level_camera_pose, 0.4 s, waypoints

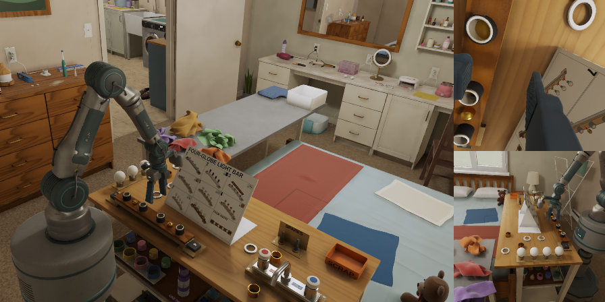R -222 948 1368, 8 99 9, 56 -12 82, 70. Base. Camera 1863, 3 46 89, 100 -7 0
R445737592508599509556488582070 B500500500

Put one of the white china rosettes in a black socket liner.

R436749631507599510560488579070
